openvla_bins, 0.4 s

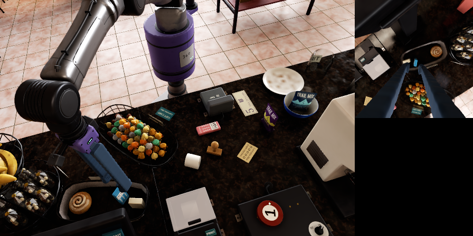R -208 206 794, 10 58 81, -88 -32 34, 46. Camera 1847, -9 -59 -80

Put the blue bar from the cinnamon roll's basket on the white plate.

119 145 142 128 130 129 61
